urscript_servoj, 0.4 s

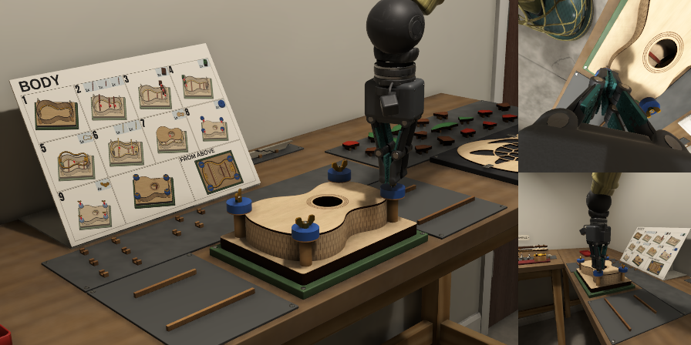R joints 139 38 29 139 -80 -48 -18, 490 -191 1001, 0 0 -100, 100 7 0, 2. Torso joints 710. Base. Camera -67 938 1437, 56 -76 -33, -82 -58 -4
servoj([2.4219, 0.6679, 0.5048, 2.4210, -1.3950, -0.8293, -0.3143])
rq_move(249)
set_torso([0.710])
set_base([0.000, 0.000, 0.0000])

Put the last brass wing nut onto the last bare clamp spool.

servoj([2.4506, 0.6301, 0.4640, 2.4221, -1.3730, -0.7779, 0.1547])
rq_move(255)
set_base([0.000, 0.000, -0.0004])
